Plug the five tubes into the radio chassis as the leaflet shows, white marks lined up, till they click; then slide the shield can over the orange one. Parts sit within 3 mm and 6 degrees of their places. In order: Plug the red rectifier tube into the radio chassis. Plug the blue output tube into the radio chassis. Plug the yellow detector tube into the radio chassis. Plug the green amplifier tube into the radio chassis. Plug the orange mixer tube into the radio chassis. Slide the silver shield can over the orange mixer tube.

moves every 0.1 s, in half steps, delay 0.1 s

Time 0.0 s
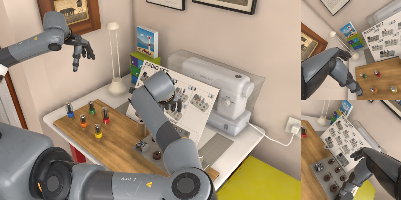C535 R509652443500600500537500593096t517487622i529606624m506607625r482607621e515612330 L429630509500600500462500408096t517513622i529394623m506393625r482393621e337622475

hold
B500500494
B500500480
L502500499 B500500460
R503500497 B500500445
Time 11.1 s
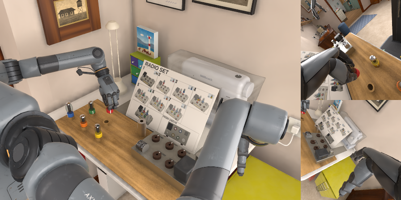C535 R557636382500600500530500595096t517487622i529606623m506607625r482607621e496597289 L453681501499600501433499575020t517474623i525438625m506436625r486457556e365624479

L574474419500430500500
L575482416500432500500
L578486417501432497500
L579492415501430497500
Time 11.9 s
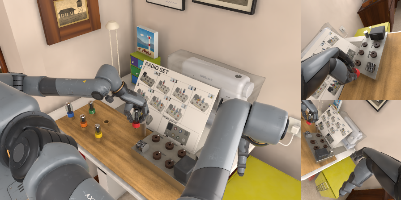C535 R557637382500600500530500595096t517487622i529606623m506607625r482607621e496597289 L486673464499600499402498481020t517474623i525438624m506436625r486457556e371634472

L580504417504430498500
L579508415502430499500
L577512415503432501500
L571514420504436500500e612476412
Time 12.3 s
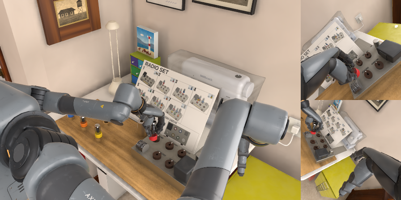C535 R557637382500600500530500595096t517487622i529606623m506607625r482607621e496597289 L503674446500600498425498434020t517474623i525438624m506436625r486457556e394641458

L562518431504444500500e602452427
L544520451504458500500e574452445
L525518472502472499500e546466461
L512516486500484500500e523480477
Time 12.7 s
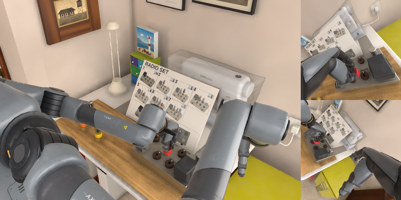C535 R558637381500600500530500595096t517487622i529606623m506607625r482607621e496597289 L515679433499600500453500412020t517474623i525438624m506436625r486457556e415633442

L503514497500492500500e511488491
L500512500501496497500e505492502
L500508500e503492507
L500504500500500500500e502492506
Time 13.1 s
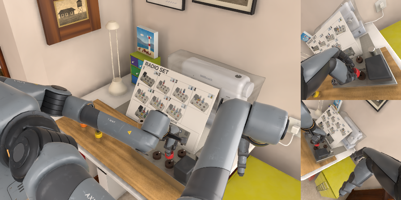C535 R557637382500600500530500595096t517487622i529606623m506607625r482607621e496597289 L515682432500600500459500409020t517474623i525438624m506436625r486457556e419630439

L500502500e502490506
hold
hold
hold
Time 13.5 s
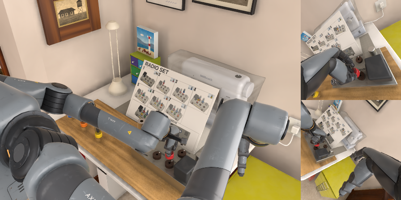C535 R557637382500600500530500595096t517487622i529606623m506607625r482607621e496597289 L516682432500600500459500409020t517474623i525438624m506436625r486457556e419628440

L501508497504502500500
L500516496506504500500e506494498
L501520497e504492500
L501520502502500499500e504494500
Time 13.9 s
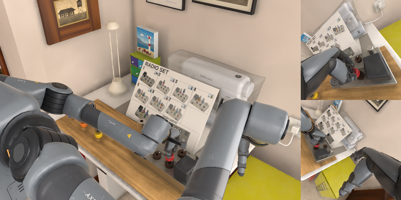C535 R557637382500600500530500595096t517487622i529606623m506607625r482607621e496597289 L516685431500600503457503410020t517474623i525438624m506436625r486457556e420628439

L500516500e504494500
L500512500e503492501
L498512501e503492501
L500510500e503494501
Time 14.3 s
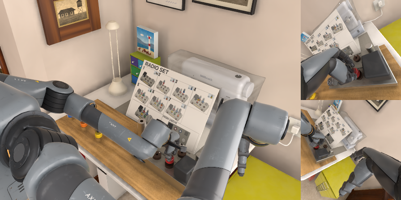C535 R557637382500600500530500595096t517487622i529606623m506607625r482607621e496597289 L516689432500600503458503409020t517474623i525438624m506436625r486457556e420626439

Le503496501
L500500500
hold
hold
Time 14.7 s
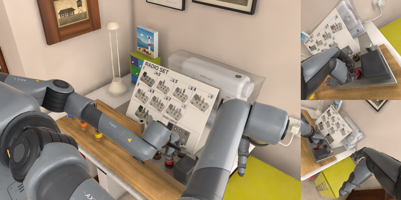C535 R557637382500600500530500595096t517487622i529606623m506607625r482607621e496597289 L516690432500600503458503409020t517474623i525438624m506436625r486457556e421625439

hold
hold
L500504500
L500508500e502494499
L500510500e504490500
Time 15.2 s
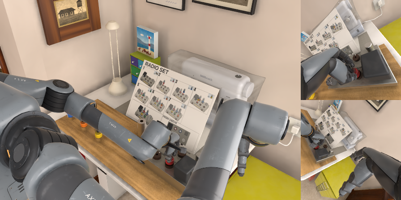C535 R557637382500600500530500595096t517487622i529606623m506607625r482607621e496597289 L516690432500600503458503409020t517474623i525438624m506436625r486457556e421625439

L498512501e505490502
L500516500e504494498
L500520500e503496497
L500524500e503496497
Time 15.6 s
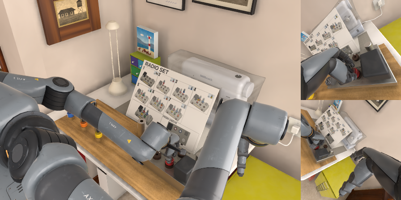C535 R557636381500600500530500595096t517487622i529606623m506607625r482607621e496597289 L516691431500600504458504410020t517474623i525439624m506437625r486457556e422623440

L501526502e503498497
L503502501e498504501
L501502502
L503504501500500500500
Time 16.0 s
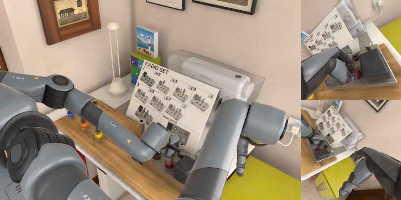C535 R557636381500600500530500595096t517487622i529606623m506607625r482607621e496597289 L516691431500600504458503410020t517474623i525439624m506437625r486457556e422622440

hold
hold
hold
L501498502
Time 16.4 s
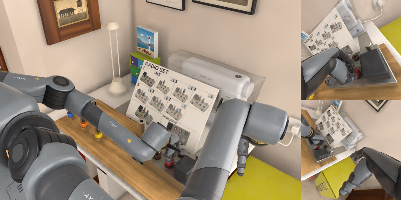C535 R557636382500600500530500595096t517487622i529606623m506607625r482607621e496597289 L516691432500600504458503409020t517474623i525439624m506437625r486457556e422622440

L498494501e501488508
Le502486506
hold
hold
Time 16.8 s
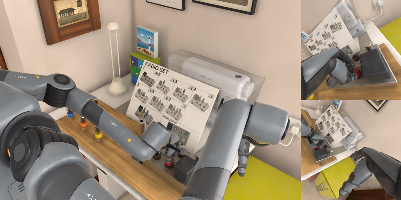C535 R558637382500600500530500595096t517487622i529606623m506607625r482607621e496597289 L516691432500600504458503409020t517475623i525439624m506437625r486457556e422621441

hold
L498498501
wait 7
Lt502469489i499514495m500516493
Lt501485496i499507498m500508497
L500496500t500501500i500499500m500501500e503490501
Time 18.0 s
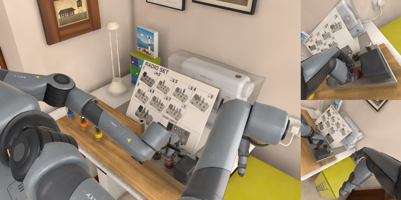C535 R557637382500600500530500595096t517487622i529606623m506607625r482607621e496597289 L516691432500600504457503410020t517474623i525439624m506437625r486457556e422621441

Lm500499500e505488502
L500496500t500501500i500498500m500498500
Lt500501500i500498500m500498500
Lt500502500i500497500m500497500
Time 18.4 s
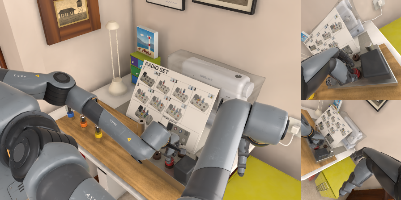C535 R557637382500600500530500595096t517487622i529606623m506607625r482607621e496597289 L516691432500600504458503409025t517478624i525436625m506435625r486457556e423619441

Lt500507499i501490500m500491499r500501504
Lt500511499i501485500m500486499r500502506
Lt500510500i501486500m500487500r500502508
Lt500505500i501491500
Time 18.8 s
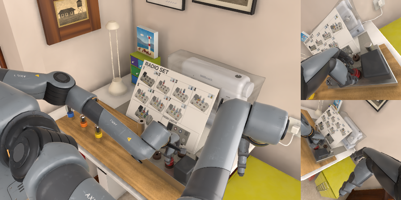C535 R557637382500600500530500595096t517487622i529606623m506607625r482607621e496597289 L516690432500600504458503409045t517486623i526424625m506423625r487459561e423619441

Lr500500504
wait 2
Lr500500501
L500494500
L500486500e502486506
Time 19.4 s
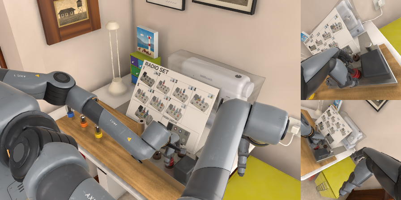C535 R557637382500600500530500595096t517487622i529606623m506607625r482607621e496597289 L516690432500600504458503410054t517489623i527418625m506418625r487459566e423619441

L500470500e505472511
L498456501e509458516
L493452503500496500500e502460521
L483460507500492500500e496462526
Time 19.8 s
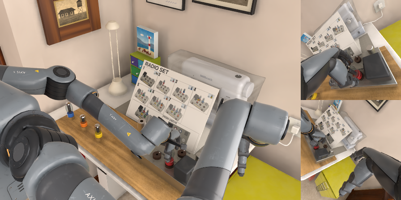C535 R557637382500600500530500595096t517487622i529606623m506607625r482607621e496597289 L516685432500600504458503409054t517489623i527418625m506418625r487460567e424613443

L459472522498482501500e489462537
L428484541498470501500e473474555
L406492555498462501500e458492565
L396496561498456501500e446498568
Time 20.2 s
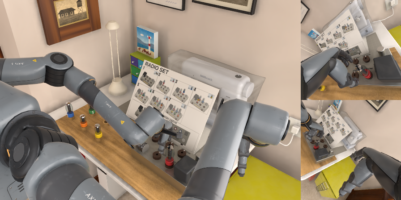C535 R557637381500600500530500595096t517487622i529606623m506607625r482607621e496597289 L507678436500600503470503405054t517489623i527418625m506418625r487460567e421606452

L395496564499454503500
L395498566501454502500
L398500567501454502500
L399500569499454503500e431508548
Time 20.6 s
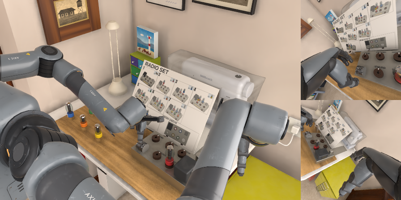C535 R557637382500600500530500595096t517487622i529606623m506607625r482607621e496597289 L485677450500600502503502400054t517489623i527418625m506418625r487460567e408607466

L398500571499454503500e428502545
L398500573499454503500e431484542
L400502572498454501500e431474538
L401502574500454500500e427480533
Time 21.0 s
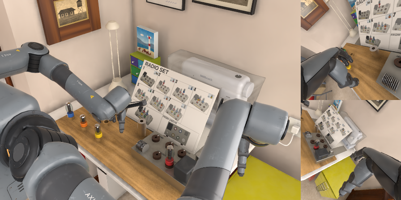C535 R557637382500600500530500595096t517487622i529606623m506607625r482607621e496597289 L463677465499600501536501407054t517489623i527418625m506418625r487460567e392606477

L402502576501454502500
L404502577499454503500
L405504579498456501500
L405504579500456500500e422490511
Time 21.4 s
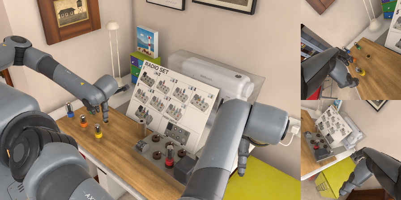C535 R557637382500600500530500595096t517487622i529606623m506607625r482607621e496597289 L442677481499600500565501424054t517489623i527418625m506418625r487460567e375604483

L406504581500454500500e433488506
L410506581500454500500e438490502
L413506582500456500500
L414508584500456500500
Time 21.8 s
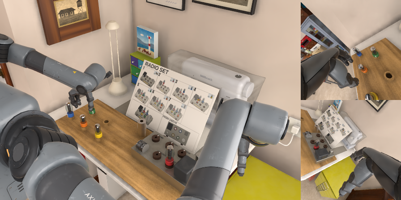C535 R557636382500600500530500595096t517487622i529606623m506607625r482607621e496597289 L422678499500600500587500451054t517489623i527418625m506418625r487460567e359602484

L416512583500456500500
L419516582500458500500
L435518568502464499500e484500498
L458520546502476499500
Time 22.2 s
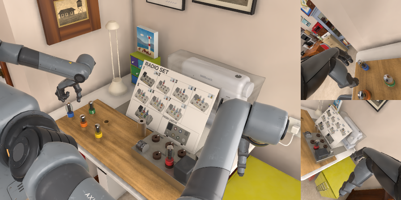C535 R557637382500600500530500595096t517487622i529606623m506607625r482607621e496597289 L404681517500600499598500482054t517489623i527418625m506418625r487460567e350602483

L479516526500486500500
L491514510501492502500
L499510503
L500506500
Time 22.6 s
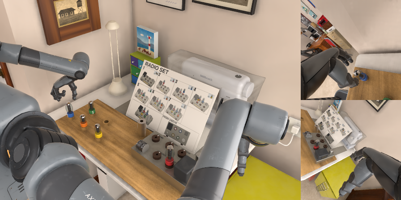C535 R557637382500600500530500595096t517487622i529606623m506607625r482607621e496597289 L398685524500600500600500495054t517489623i527418625m506418625r487460567e350603483

L500504500
hold
hold
L500502500t500499500i500501500m500501499
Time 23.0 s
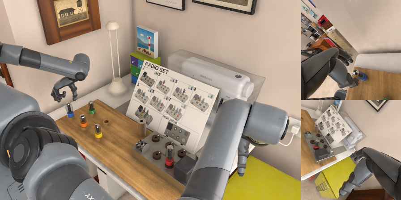C535 R557637382500600500530500595096t517487622i529606623m506607625r482607621e496597289 L398686524500600500600500495054t517489623i527418625m506418625r487460567e350604483

L500518500t500494500i500505500m500506499
L502538499499500498500m500505500
L501556497i500505500m500505500
L500564500t500496500i500505500m500505500
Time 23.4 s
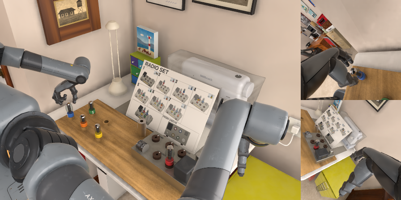C535 R557637382500600500530500595096t517487622i529606623m506607625r482607621e496597289 L398691524500600500600500495044t517484623i526423625m506423624r487460567e351606483

L500554500i500505500m500505500
L502534499t500497500i500505500m500505500
L499516498t500497500i500505500m500505500
Lt500496500i500505500m500505500
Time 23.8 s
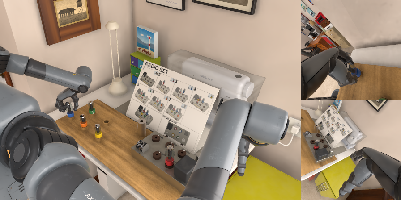C535 R557637382500600500530500595096t517487622i529606623m506607625r482607621e496597289 L398702524500600499600500495035t517481623i526429625m506429624r487460567e354612482

Li500505500m500505500
Lt500496500i500505500m500505500
Lt499496500i500505500m500505500
Lt500501500i500501500m500502500
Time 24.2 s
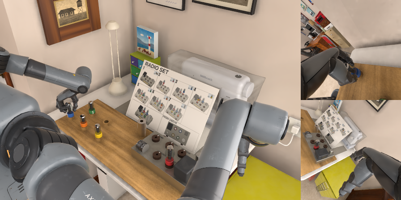C535 R557637382500600500530500595096t517487622i529606623m506607625r482607621e496597289 L398702524500600500600500495026t517478623i525434625m506435625r487460567e354612482

Lt501489498i500505498m500505498r500500499
Lt502477493i499510496m500510495r500500497
Lt503467489i499515495m500514493
L500500500r500500497
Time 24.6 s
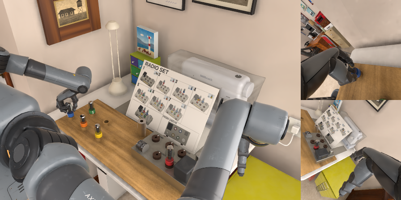C535 R557637382500600500530500595096t517487622i529606623m506607625r482607621e496597289 L398702524501600500600499495023t517475623i525436624m506436624r487459565e354612482

Li499516495m500515494r500500497
Lr500500497
Lr500500497
hold
